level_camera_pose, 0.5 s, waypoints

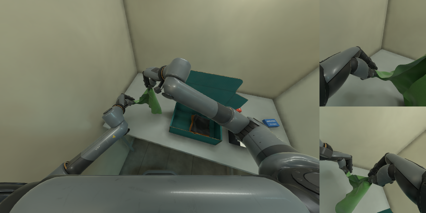R -57 384 410, -20 96 20, -68 -29 68, 0, tips 16 38 124, 24 51 125, 6 50 125, -14 43 56. L -172 528 423, 46 74 50, 60 15 -78, 0, tips 16 -38 124, 24 -51 125, 6 -49 125, -13 -48 121. Base. Head 0 54. Camera 680, 0 81 58, 100 0 0
R486596352480596520432471568000t500500500i500500500m500500500r500500500 L457632356546574550560515422000t500500500i500500500m500500500r500500500 B500500500 E500500

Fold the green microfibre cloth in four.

Rt503521492i499489496m500491495 L457632356546574550560515422001t503482494i499511496m500506497
